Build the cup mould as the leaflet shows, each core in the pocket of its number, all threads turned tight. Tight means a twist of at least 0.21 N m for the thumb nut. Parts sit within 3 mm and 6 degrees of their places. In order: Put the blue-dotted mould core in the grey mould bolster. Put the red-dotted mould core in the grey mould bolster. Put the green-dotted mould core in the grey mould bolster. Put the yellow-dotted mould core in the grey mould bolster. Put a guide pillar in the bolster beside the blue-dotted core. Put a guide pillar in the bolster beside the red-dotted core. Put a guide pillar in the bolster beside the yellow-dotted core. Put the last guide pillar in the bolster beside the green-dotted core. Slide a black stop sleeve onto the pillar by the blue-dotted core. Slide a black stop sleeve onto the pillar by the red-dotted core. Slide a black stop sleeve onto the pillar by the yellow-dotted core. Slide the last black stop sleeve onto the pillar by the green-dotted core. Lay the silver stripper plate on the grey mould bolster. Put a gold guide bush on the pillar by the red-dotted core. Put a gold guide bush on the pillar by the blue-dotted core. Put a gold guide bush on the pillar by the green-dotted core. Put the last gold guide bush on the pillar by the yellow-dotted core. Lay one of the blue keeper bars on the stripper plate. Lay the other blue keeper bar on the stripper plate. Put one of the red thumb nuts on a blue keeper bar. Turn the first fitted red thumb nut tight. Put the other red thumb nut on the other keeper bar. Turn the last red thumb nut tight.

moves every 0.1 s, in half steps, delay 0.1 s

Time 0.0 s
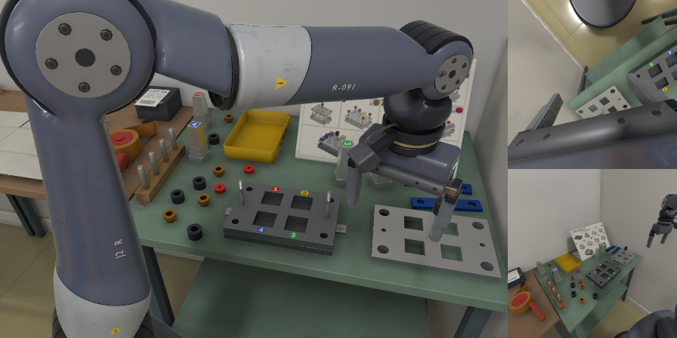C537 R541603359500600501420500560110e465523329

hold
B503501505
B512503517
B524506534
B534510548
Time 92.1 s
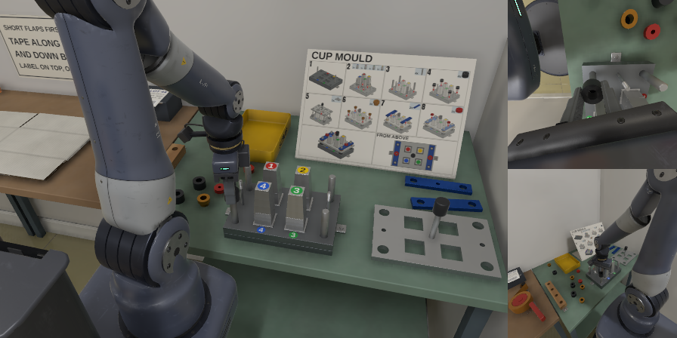C537 R478643420500600500500500600030e454521370

hold
hold
hold
R501514499
R501532499
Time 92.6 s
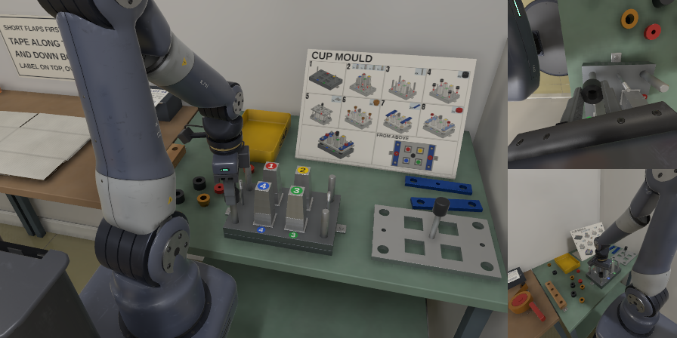C537 R478645420500600500500500600030e455522371

R500548500
R500556500
R500554500
R500544500
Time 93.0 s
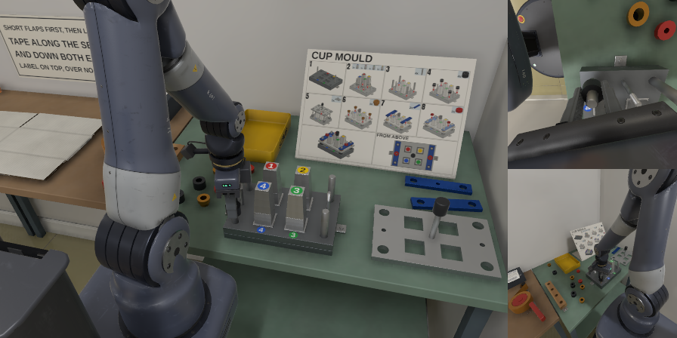C537 R478656420500600499500501600030e460524383

R500528500
R500516497
hold
hold
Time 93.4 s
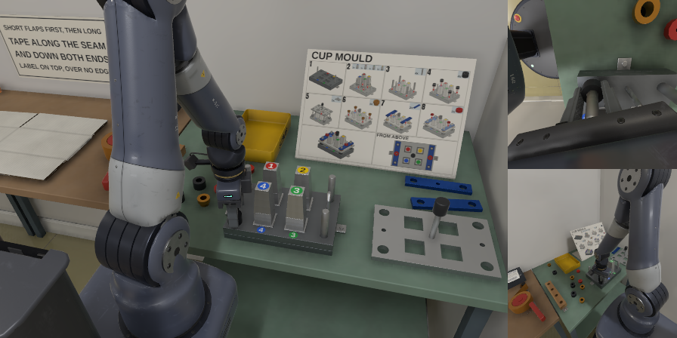C537 R478660420500600500500500600030e462525387

R499502499500500500512
hold
R500502500
hold
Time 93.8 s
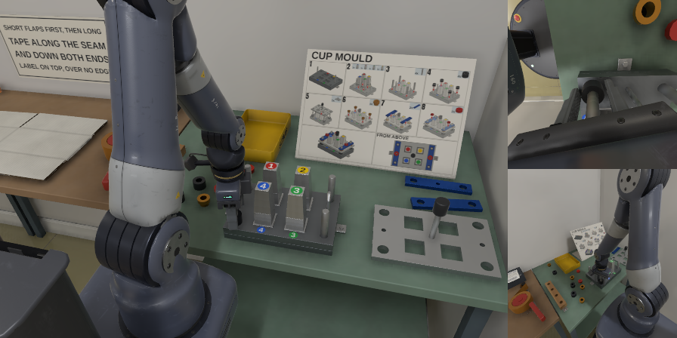C537 R478660420500600500500500600042e463526387

R501496499
R501478499
R501454499
R500424500
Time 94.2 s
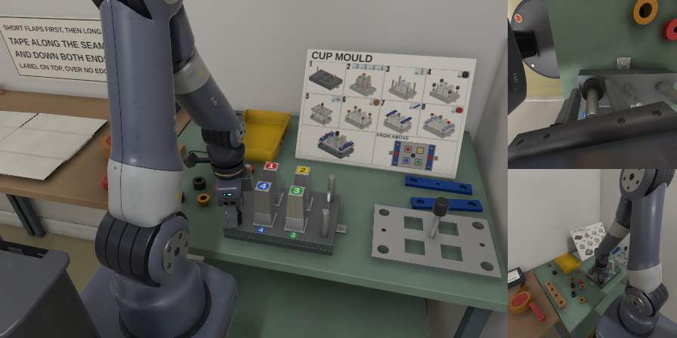C537 R478656420500600500500500600042e460524382

R497410503500500500506
R475428521
R451466539
R430502555
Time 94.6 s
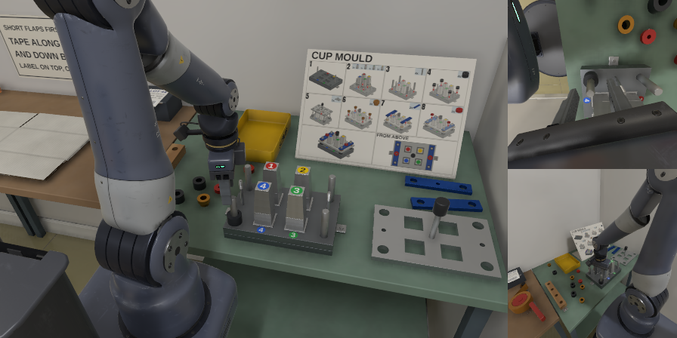C537 R472641424500600500500500600048e453521370

R423526563
R418538566501502501500
R416540567501502501500
R419540564
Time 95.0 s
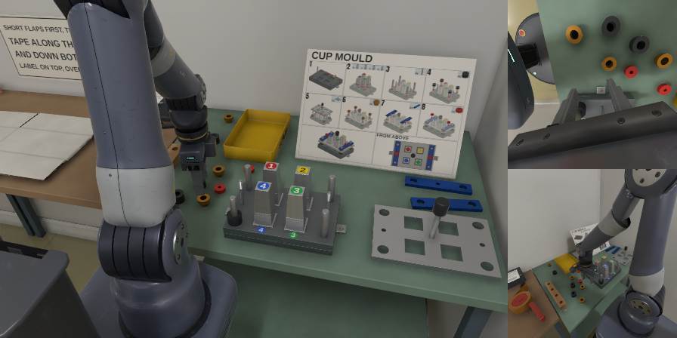C537 R457647436500600500501500600048e453523380

R422540561
R433540552
R451538539
R475530521
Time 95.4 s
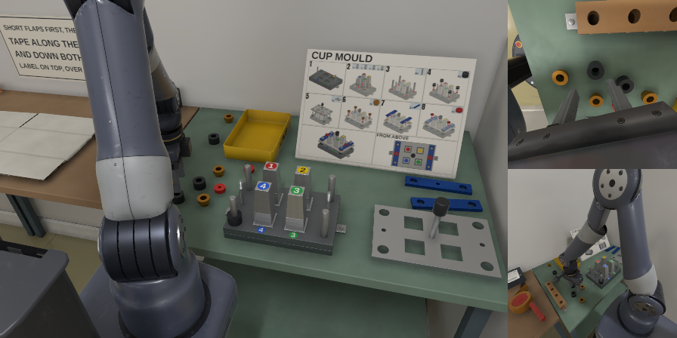C537 R442655448500600499501501600048e447528397

R492520506
R500510500
hold
hold
